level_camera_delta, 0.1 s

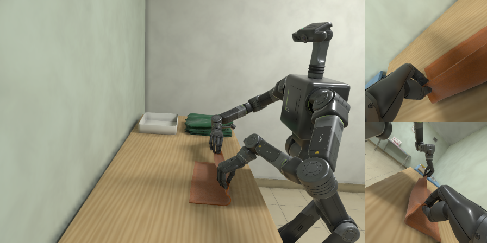R 232 599 1421, -4 87 -50, -7 -50 -86, 0, tips 16 48 121, 16 60 125, 4 56 124, -12 53 122, -28 55 109. L 209 587 1044, -2 100 0, 100 2 -5, 0, tips 15 -40 125, 21 -52 126, 6 -49 126, -13 -47 121, -28 -49 109. Base. Camera 678, 1 29 96, 100 -5 0

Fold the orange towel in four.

R484507501500500500500t504526485i503478491m500493496r500500500l500500500 L482508501500500499500t506460476i498524488m499513493r500500500l500499500 B500500500
